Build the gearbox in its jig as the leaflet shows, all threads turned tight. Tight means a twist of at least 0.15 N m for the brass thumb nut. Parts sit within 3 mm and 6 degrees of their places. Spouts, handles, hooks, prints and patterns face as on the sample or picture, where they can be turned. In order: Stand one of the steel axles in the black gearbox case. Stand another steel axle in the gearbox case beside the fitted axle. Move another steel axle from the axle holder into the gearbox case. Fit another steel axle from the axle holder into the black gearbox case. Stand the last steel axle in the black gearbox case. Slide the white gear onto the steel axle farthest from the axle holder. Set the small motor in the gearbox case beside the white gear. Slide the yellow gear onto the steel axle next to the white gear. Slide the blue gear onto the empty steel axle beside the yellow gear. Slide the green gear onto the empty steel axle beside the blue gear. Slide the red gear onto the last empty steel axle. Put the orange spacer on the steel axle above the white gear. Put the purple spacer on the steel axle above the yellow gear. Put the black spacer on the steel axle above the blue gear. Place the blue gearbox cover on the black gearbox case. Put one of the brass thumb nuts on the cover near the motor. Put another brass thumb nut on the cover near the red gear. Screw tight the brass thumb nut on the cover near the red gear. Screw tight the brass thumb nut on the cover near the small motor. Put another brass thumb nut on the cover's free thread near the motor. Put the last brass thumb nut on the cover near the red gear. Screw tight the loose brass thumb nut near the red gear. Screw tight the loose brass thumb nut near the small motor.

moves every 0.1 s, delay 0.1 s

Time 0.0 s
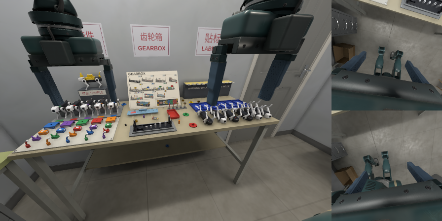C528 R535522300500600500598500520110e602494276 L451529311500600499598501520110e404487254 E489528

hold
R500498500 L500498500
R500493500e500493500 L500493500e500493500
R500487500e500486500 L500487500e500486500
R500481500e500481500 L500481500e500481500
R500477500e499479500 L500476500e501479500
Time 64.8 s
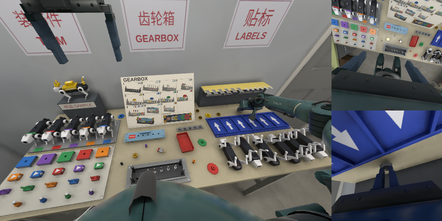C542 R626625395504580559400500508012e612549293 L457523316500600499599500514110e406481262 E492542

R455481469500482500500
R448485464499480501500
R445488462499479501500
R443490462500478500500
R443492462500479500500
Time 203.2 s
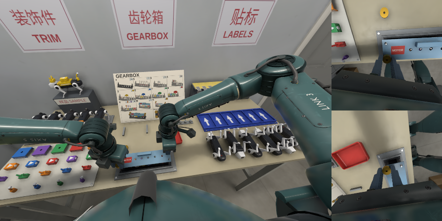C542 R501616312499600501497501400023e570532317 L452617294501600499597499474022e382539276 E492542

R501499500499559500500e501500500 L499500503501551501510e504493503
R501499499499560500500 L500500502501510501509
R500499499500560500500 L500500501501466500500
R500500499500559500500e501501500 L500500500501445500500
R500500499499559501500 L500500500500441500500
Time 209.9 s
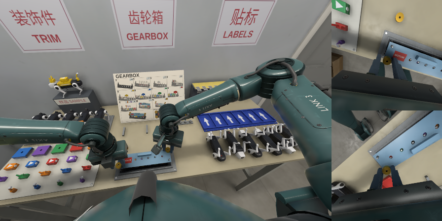C542 R501617312499600501406499535022e571534317 L451617295500600500594500534031e382540275 E492542

R500500500500510500509 L500500500500440500500e498506498
R500500500500466500500 L500500500500440500500
R500500500500445500500 L500500500501441500500
R500500500500440500500 L500501500501449500469e500504499
R500500500500440500500 L500500500500490500500
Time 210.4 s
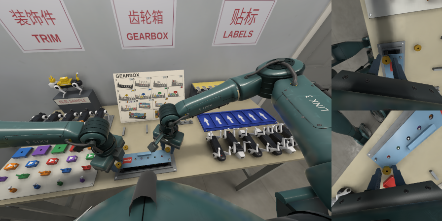C542 R501616312499600500405499530031e571533317 L451617295500600499510501599031e381544274 E492542

R500500500501440500500 L500500501500534500500
R500500500501441500500e498496500 L500500501500556500500
R500500500500510500500 L500500500500491500500
R500500500499536500500
L500500500500480500500
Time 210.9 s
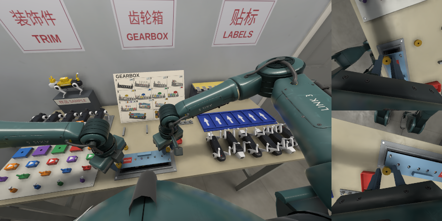C542 R501617312499600501410500457031e571533317 L451617295500600499524501597023e382544275 E492542

hold
hold
R500500500500499500468
hold
R500500500500500500500
hold
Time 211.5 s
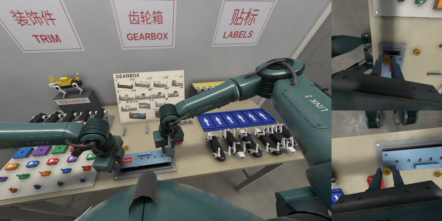C542 R501617312499600500404499473023e571533317 L451617294500600499506501600022e381544274 E492542

R500500500500503500500
R500500500500518500500
R500500500500533500500
R500500500500540500500
R500500500500542500500
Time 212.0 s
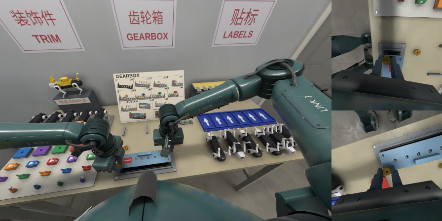C542 R501617312499600500400499498022e571534317 L451617294500600499506501600022e382544274 E492542

R500500501500542501500e502501500
R500500501500542501500
R501500500500543501500
R500500500500500500500 L500500500
hold
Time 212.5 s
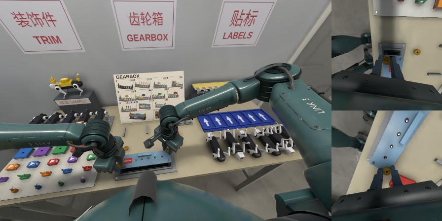C542 R501618312499600500428499570022e572537317 L452619295500600499507501600022e382545275 E492542

hold
hold
hold
R500500500500502500500 L500500500500504500500
R500500500500515500500 L500500500500522500500
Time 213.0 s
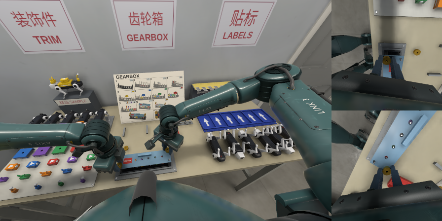C542 R501618312499600500418499558022e572537317 L452618294500600499507501600022e382545275 E492542

R500500500500527500500e500500500 L500500500500537500500
R500500500500521500500 L500500500500528500500
L500500500499511500500
hold
hold
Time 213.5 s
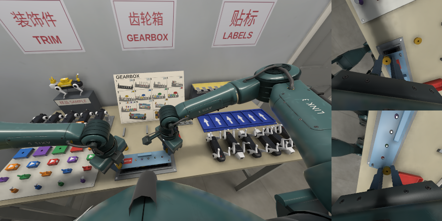C542 R501618312499600500436499577022e572537317 L452619295500600499543501590022e382544275 E492542

R500500500500500500510 L500500500500500500510
R500500500500500500509 L501500500500500500509
hold
hold
hold
R500500499500499500500
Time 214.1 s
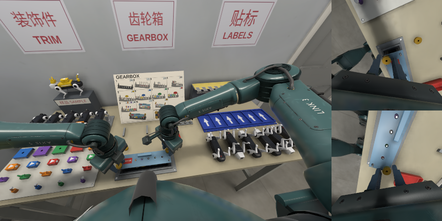C542 R501618312499600500436499577031e572537317 L452619295500600499543501590031e382544275 E492542

hold
R500500500
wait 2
R501486500 L500492500500499500506
R504472500 L500485501500496500500
R516467501 L499484504500487500500
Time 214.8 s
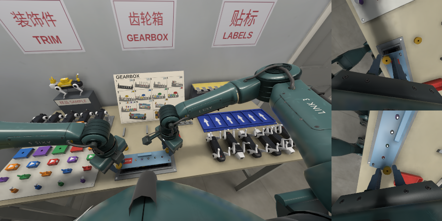C542 R501616311499600500435499576031e572536317 L452617294500600499543501590032e382543275 E492542

R530468501 L499486507500477500500
R547473501e550483478 L499489512500470500500
R559480501499500499500e558488470 L498494516500466500500e502496503
R559489501 L498498519500464500500
R552498501 L498500520500464500500
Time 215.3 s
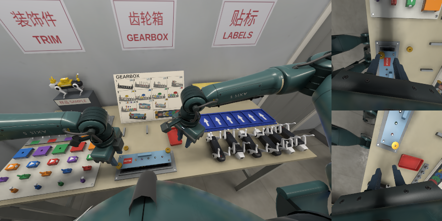C542 R523599312499600500435499576031e600527304 L451611301500600499493501600037e382541275 E492542

R536506500 L497502519500464500500
R520510500 L497504519501464500500
R508508500 L497506519501463500500
L498507519500463500500e505501506
R500501500 L498509517500464500500e506503506
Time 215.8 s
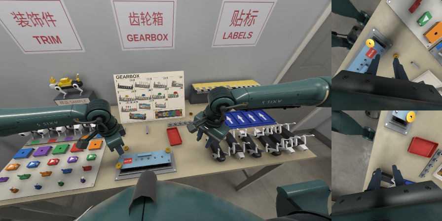C542 R537602312500600500435500576031e609530296 L450613311500600499431501572037e384543278 E492542

L498510516501464501500e505507505
L498514513501464501500e504508504
L498517511500465500500
R500499501 L499518508500468500500
L500517505500472500500
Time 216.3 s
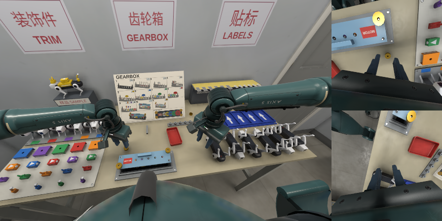C542 R537602312500600500435500576031e609530297 L449619318500600499402500519037e387546280 E492542

L500513503501480500500
L500509502501488500500
L500505500500494500500
hold
hold
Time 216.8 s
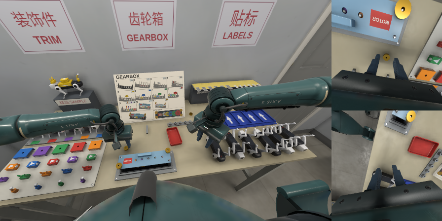C542 R537602312500600500435500576031e609530297 L449625320500600499401500486037e388550281 E492542

hold
hold
L499510505
L498519509
L498522507499500499500
L499519503
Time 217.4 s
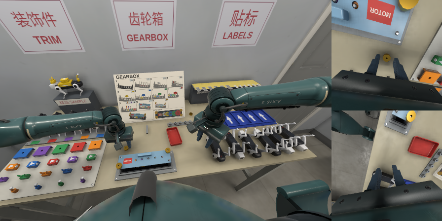C542 R537602312500600500435500576031e609530296 L448631322500600499401500486037e389552281 E492542

L500512500
hold
hold
L500500500500500500463
hold
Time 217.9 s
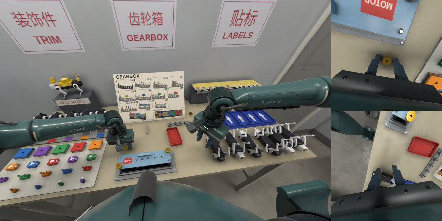C542 R537602312500600500435500576031e609530297 L448635322501600498401500486037e390555282 E492542

hold
hold
hold
hold
R501500512501496500506 L500490500500495500500
R502501526501490499500 L500480499501488500500
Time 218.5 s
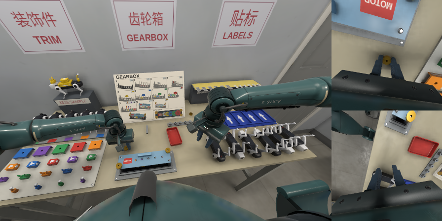C542 R537602313500600500435500576031e609530297 L448635322501600498401500485023e390555282 E492542

R504503540501483499500e491498508 L501473496501477500500e494486498
R505505551501477499500 L502470492500467500500
R505506556502473499500 L504471487499462500500
R504508555502471499500 L505475482499461500500
R504509555502470499500 L506479478500460500500
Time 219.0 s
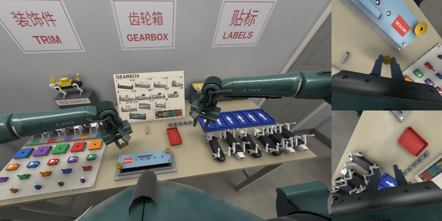C542 R539604338501600503411500545037e604530301 L449619318501600499423500436023e387549280 E492542

R504510555503470499500 L507482476500461500500
R504512555503470500500 L507488475500463500500
R504514555503469500500e475510516 L506493477499467500500
R504516553503469500500 L504501484499475500500
R503519551503470501500 L503506491500484500500
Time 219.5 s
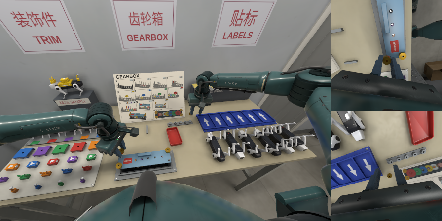C542 R541611368499600507401500490037e592536310 L453613306500600500479500402023e384548277 E492542

R502524543503473501500 L502505496500492500500
R502525534503477501500
R501522521502484500500 L500500499
R500517511501491500500
R500510504501496500500
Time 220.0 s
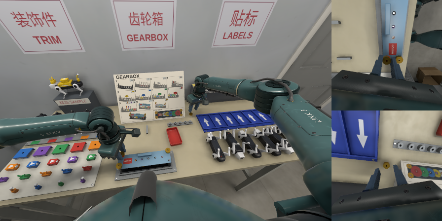C542 R542623386495599509413500450037e576548316 L453614304500600500489500401023e384550276 E492542

hold
hold
hold
hold
R498510503
R497520506
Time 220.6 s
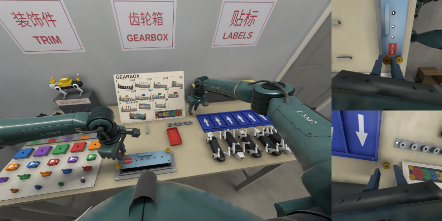C542 R542624387495599510414500449037e575550316 L453614304500600500489500401023e384550276 E492542

R497522505
R499518503
R500511501500499500500
hold
R500500500500500500500
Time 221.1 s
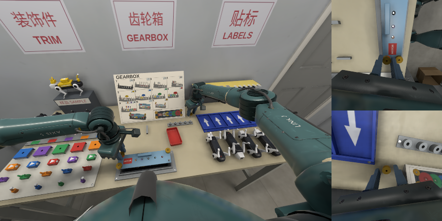C542 R541633389494599509414500449037e569555316 L453614304500600500489500401023e384550276 E492542

hold
R500500500500500500463
hold
hold
hold
hold
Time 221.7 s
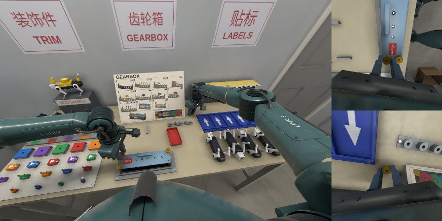C542 R541633389494599509414500449023e569555316 L453614304500600500489500401023e384550276 E492542

hold
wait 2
R501491498501497501500
R503483495501493501500
R505478492502489501500
R504478488502485502500
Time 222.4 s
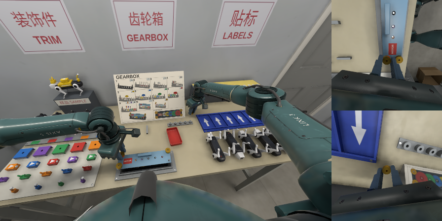C542 R542628387493599510418500443023e574552316 L453614304500600500489500401023e384550276 E492542

R502477484503480503500
R499477479502475503500
R495478474502470503500
R491479470501467504500
R488483468500465503500
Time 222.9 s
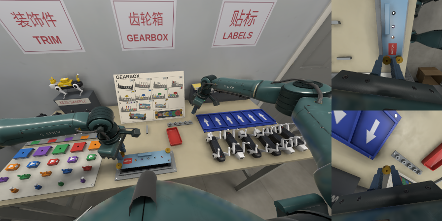C542 R541615374482598509458501409023e593544309 L453614304500600500489500401023e384550276 E492542

R486487468500464502500
R484490469500465501500e506494497
R483493468499465501500 Le501498501
R483495469499464500500
R482496470500464500500
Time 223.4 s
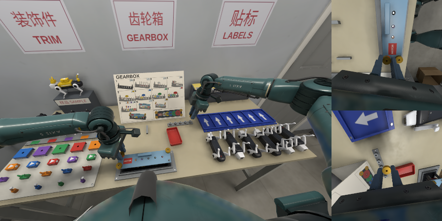C542 R533610358478598497517501401023e597542307 L453614304500600500489500401023e384549276 E492542

R482497470500464500500
R482497471500464499500
R482498472500464499500
R482499473500464499500
R483500473501464499500
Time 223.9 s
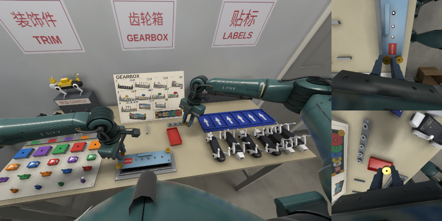C542 R524609342486598485576500435023e594542309 L453614304500600500489500401023e384549276 E492542

R484500474501464500500e487496507
R484500474501464500500
R484500475501464500500
R484500476502465500500
R484501476502465500500
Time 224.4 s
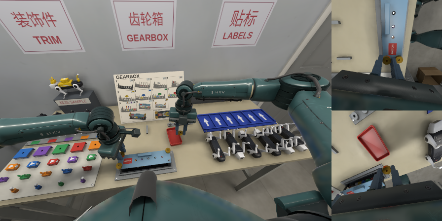C542 R515609328499598483600501498023e586541313 L453614304500600500489500401023e384549276 E492542

R485501476502464500500
R486501476501464501500
R486502476501464501500
R485502476502464501500e482498506
R486502477501464502500e482497505
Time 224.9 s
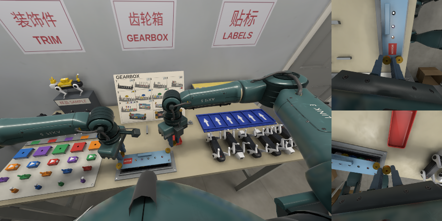C542 R507610315508599489579500562023e577541316 L453614304500600500489500401023e384549276 E492542

R486503478501465502500
R488504479501468502500
R490505482500472501500
R493505488500480501500
R495504493500487500500
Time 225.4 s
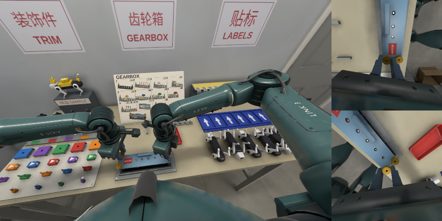C542 R500612303510599497528500596023e567541318 L453614304500600500489500401023e384549276 E492542

R497502497500494500500
hold
hold
hold
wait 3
R502500499 L499500501
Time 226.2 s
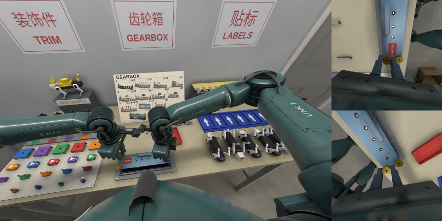C542 R500613303510599497523500597023e566542318 L453614304500600500489500401023e384549276 E492542

R504501499 L497501501
R505501499 L495501500
R505501498 L495502500
R504503498 L497503500
R504504499 L498505500
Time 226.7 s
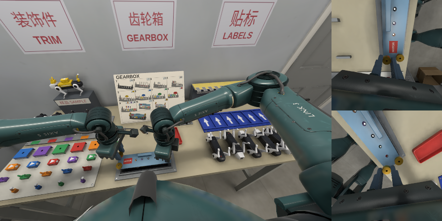C542 R502613302510599497523500597023e568542318 L451615304500600500489500401023e383549275 E492542

R503505500500500501500 L498505500499500499500
R501505500 L499505500
R500505500 L500505500500500500500
R500506500 L500505500
R500505500 L500504500
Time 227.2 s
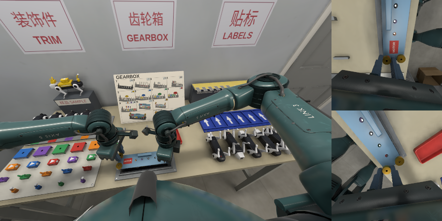C542 R503617302509600497523501597023e569544318 L451618304501600500489500401023e382551274 E492542

hold
hold
R500500500500500500510
R500500500500500500508
hold
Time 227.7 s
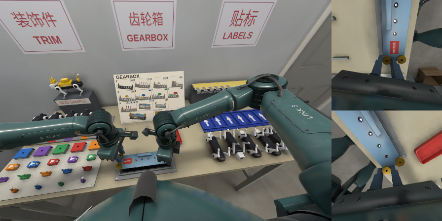C542 R503617302509600498523500597031e569544318 L451618304501600500489500401023e382551274 E492542

hold
R500500500500499501500
R500500500501498505500
R499500500502498509500
R499499500502498508500
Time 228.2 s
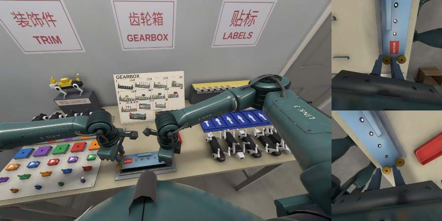C542 R503617302504600499521500598031e571544317 L451618304501600500489500401023e382551274 E492542

hold
hold
R500500500500500500469
hold
hold
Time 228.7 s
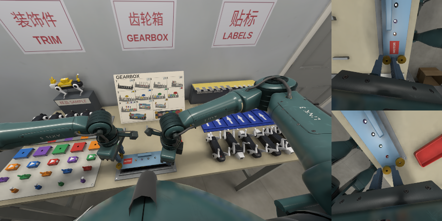C542 R502617302499600500520500598023e575544317 L451618304501600500489500401023e382551274 E492542

R500500500
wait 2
L500501500500525500500
L500501500500550500500e501495502
L500501500500558500500
L500501500500559500500
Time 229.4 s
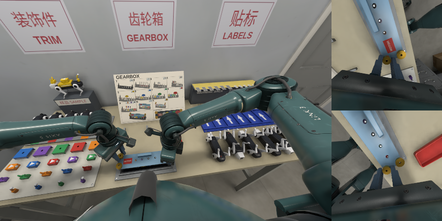C542 R502617302499600500520500598023e575544317 L451618304501600499445500416023e382550275 E492542

L500502500500560500500e502494503
L500502500500559500500
L500502500500559500500
L500502500500560500500e502494503
L500502500500560500500
